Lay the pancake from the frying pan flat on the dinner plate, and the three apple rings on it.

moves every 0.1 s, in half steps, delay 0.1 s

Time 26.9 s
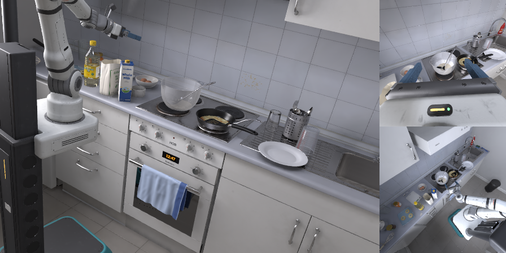C525 R447591674579528554556499417110e384536559

hold
B501500497
B504500490
B508500478
B512500464
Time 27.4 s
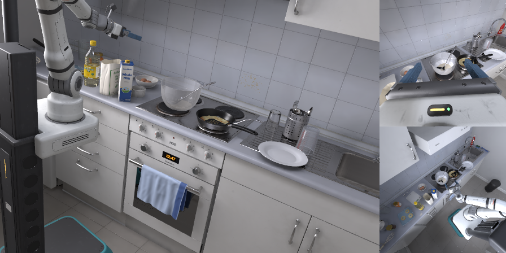C525 R448590674580528553556499417110e384536560

R503500500 B515500451
R502500499 B519500437
B522499425
B524500413
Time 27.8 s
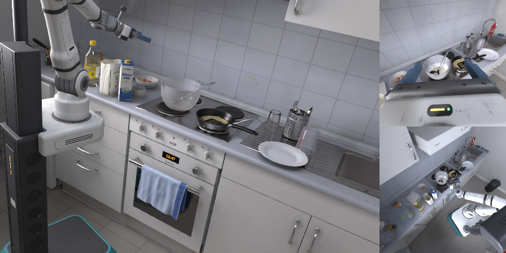C525 R463590672585528545547499412110e387536564

R503500500 B526500403
B529498391
B530498384
B529499379
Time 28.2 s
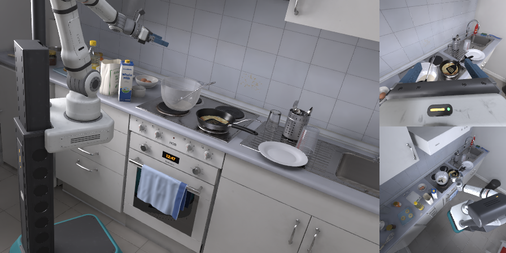C525 R488591664591528529530499405110e393536571

R492498499 B530497374
R496498498500502500500 B533494377
B530498387
B527500389
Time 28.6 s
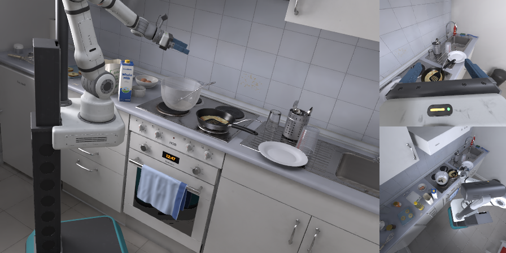C525 R518591641596529501502499400110e400536581

B529495397
B526495407
R510504494 B520500420
B518497428
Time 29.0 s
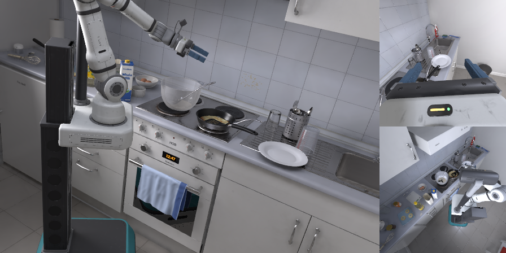C525 R534591621594529482482499402110e406536584

B516494447
B511496457
R495498507 B507497468
R489496512499498498500 B505495482
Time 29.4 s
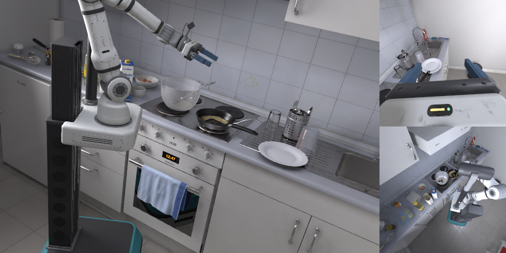C525 R539590610591528470469498405110e410536588

B506494485
B512495479
B521494469
B529495463
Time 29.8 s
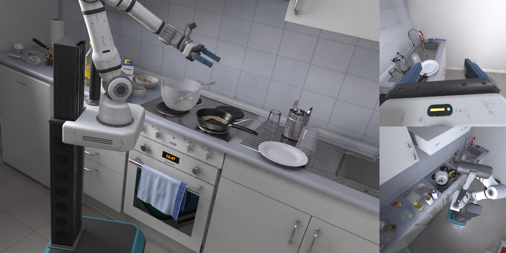C525 R544590600589528464463498407110e414536588

B536497458
B541498447
B546497433
B549497423
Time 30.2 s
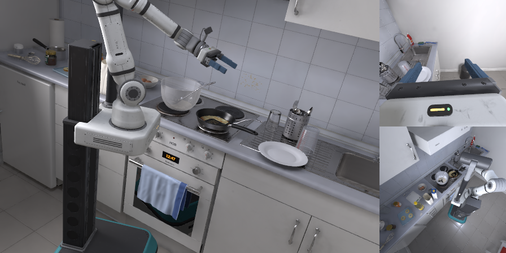C525 R558590585585528455453498412110e425536587

B550499418
R497498505 B551497412
R500500497500502500500 B551495413
B544498418
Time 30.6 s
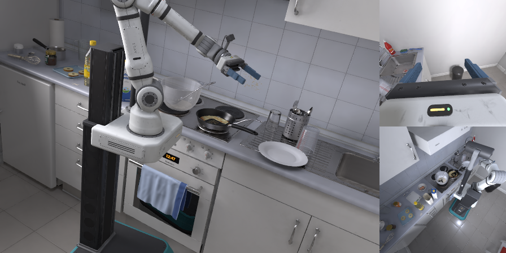C525 R577591550572529437435499424110e450536582

B538499423
B535494442
B528494457
R500502494 B517496469
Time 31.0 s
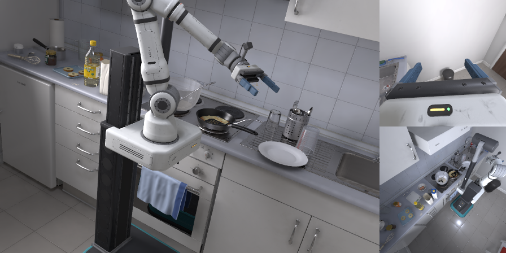C525 R582591527560529426423499437110e461536580

B511494485
R497498505500498500500
hold
hold
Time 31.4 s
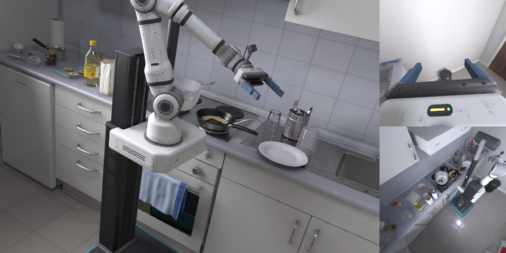C525 R583591522557529423420499440110e465536580

hold
hold
hold
hold
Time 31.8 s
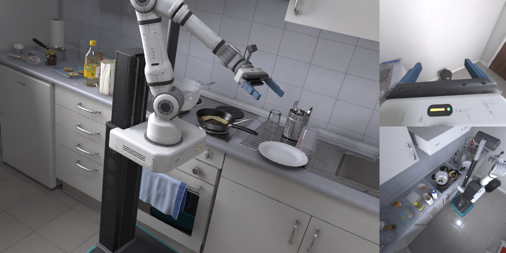C525 R583591522557529423420499440110e465536580

hold
hold
hold
R520506517501488504497 B500500500
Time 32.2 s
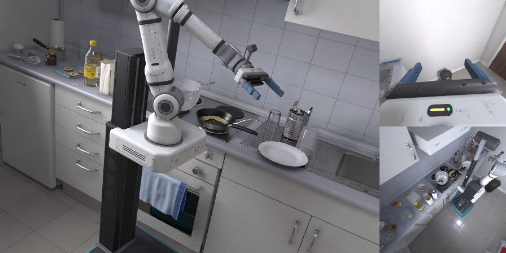C525 R583591522557529423420498440110e465536580

R540512531504478507500
R552518542505470509493
R554520548506466510492
R553520552505464512500
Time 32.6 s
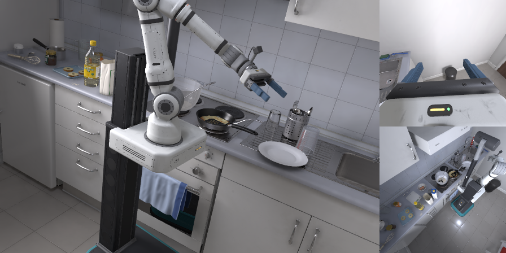C525 R591594529568534435432496427099e467535579

R551518556505464512496
R548518559505464512500
R544516560503464510496
R539514564505462509500
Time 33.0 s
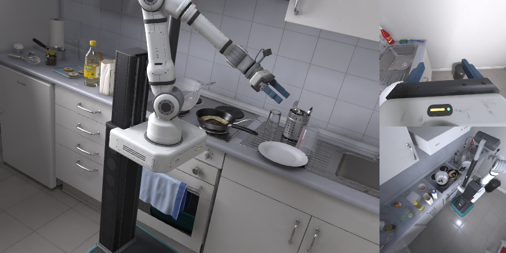C525 R603598543580543458457493410091e472534578

R537516565503462510496
R533516564502464509500
R532514565502464509497
R527512566502462509500
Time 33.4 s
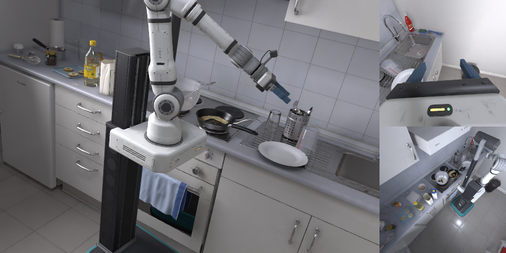C525 R610601555585549478479492402084e476533577

R523510567502462509496
R520510567502464509500
R518510567501464507496
R515512566500462506500
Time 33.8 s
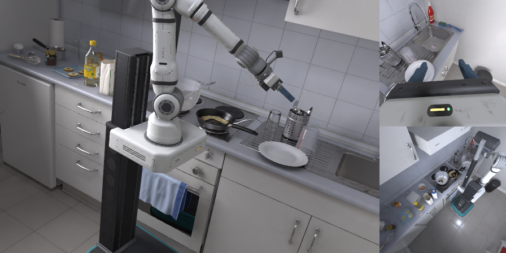C525 R615604570584554502507493401076e481532576

R513508565500462506496
R511508562498462507500
R508510562498464507496
R506512563500464506500
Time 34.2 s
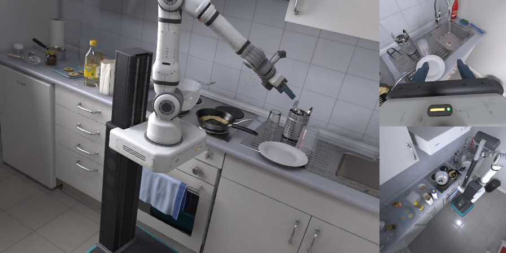C525 R618607586576559526538492408068e490531575

R505510561500462506496
R503510558498462504500
R501512557498464504497
R500512555497464505500
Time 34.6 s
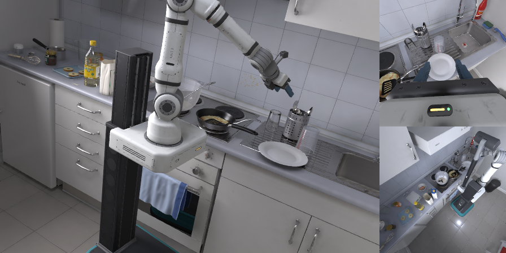C525 R618609597566562543559493420061e496530575

R500512555495462504496
R497514552497462503500
R496514551497464503496
R496516548497464503500
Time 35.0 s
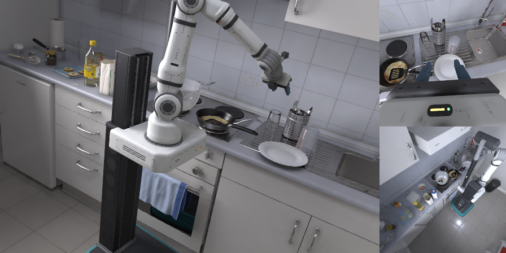C525 R618612609550565557579492439054e505531575

R495518546497462503496
R495518546497462503500
R494520545497464503500
R494520542497464503500
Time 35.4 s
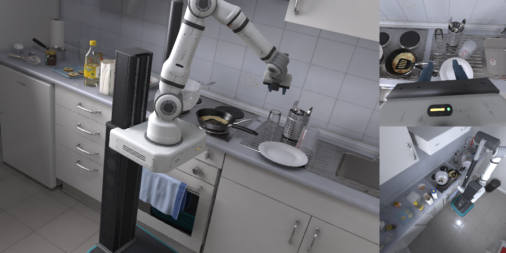C525 R617616619531568566593493464049e515532576

R494522539496464501497
R493524538496464501500
R493526538497462500500
R493528538498462501500
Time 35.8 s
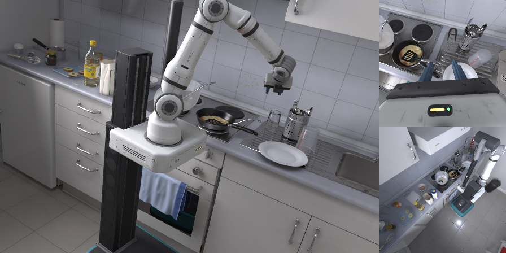C525 R615622629509571570600493495046e529535578

R493530535497464503500
R492532533496464501500
R490532532497464500500
R492534531498464501500
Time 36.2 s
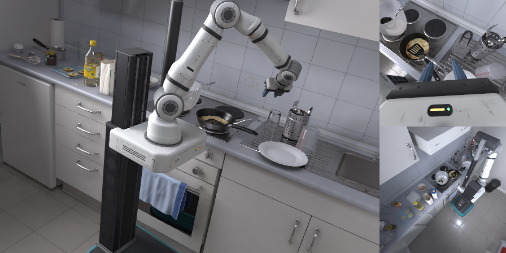C525 R613629636489573568597494522046e540540582

R493536529497462503500
R491538529497462503500
R489540528498464501500
R490542525498464501500
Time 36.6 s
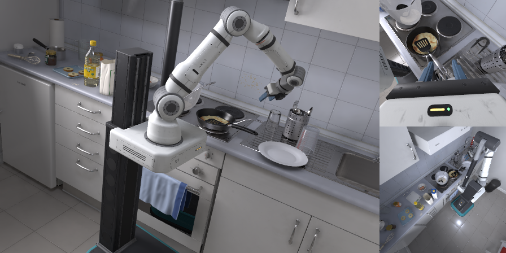C525 R612636642472574561589496545046e549545586

R491542523498464501500
R490544525498464501500
R488544523500464503500
R488544520498466504500
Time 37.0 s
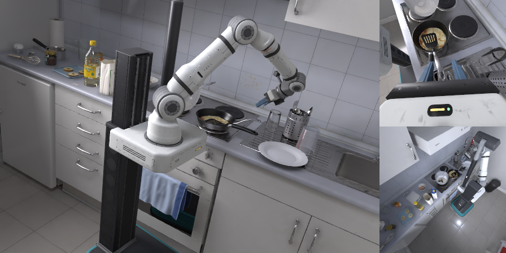C525 R609647648454574549571498571046e561555595

R492542518498468504500
R492532515500476503500
R492522509500484500500
R495510504500490500500
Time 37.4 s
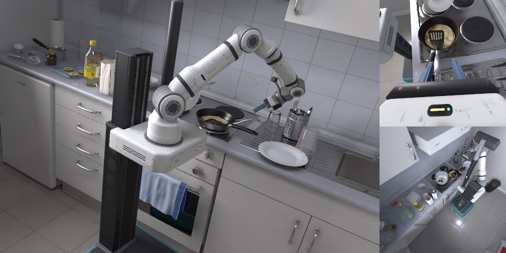C525 R608654651444573539556500583046e567562600

hold
hold
hold
hold
R500500500
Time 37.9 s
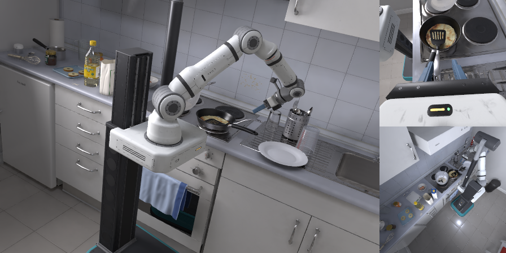C525 R608654651443573538555500584046e567562601

R496508498497500497500
R489520493494500490500
R482528489489500484500
R480534486485500479500
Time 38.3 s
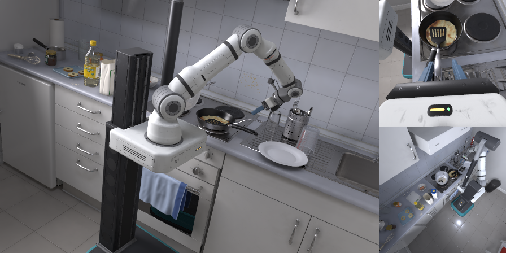C525 R606658650448578534555500584046e565560601

R480538488486498480500
R482540494490498485500
R486538499494500490500
R489532502
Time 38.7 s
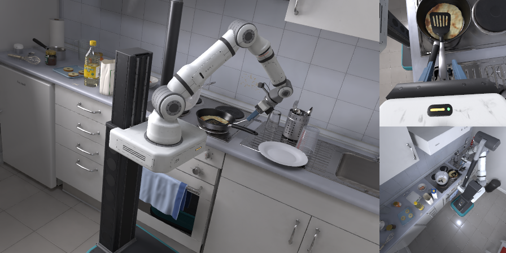C525 R602667648457586528554500584046e561557603

R493522504
R498510501
R500502500
R499500498500500500460
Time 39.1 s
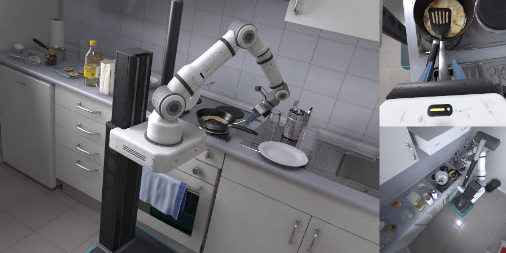C525 R601670649458587527554500584046e562558603

R500500500500500500460
R500500500500500500460
R500498500500500500462
hold
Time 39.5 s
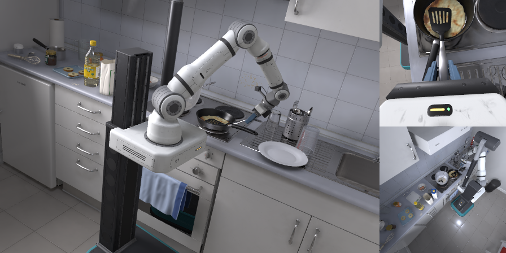C525 R601670649458586527554500584022e562558603

hold
R500500500
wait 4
R500470500501500502500
R498438501504500505500
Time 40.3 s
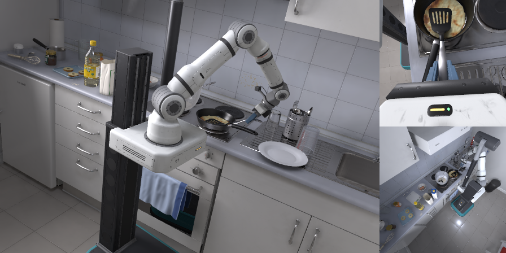C525 R601669649458586527554500584022e561557603

R496412501509500513500
R498408507513502521500
R514428535514508520500
R529458567510514515500
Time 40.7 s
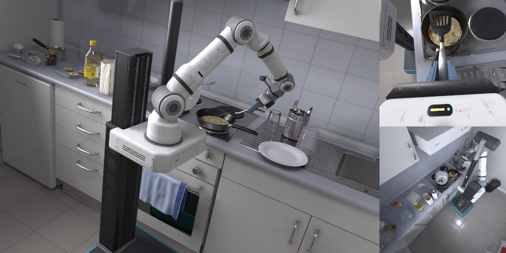C525 R601653649451581532555500584022e558554600

R537490592508520512500
R537512602508522509500
R530522606508522506500
R520524609507522505500
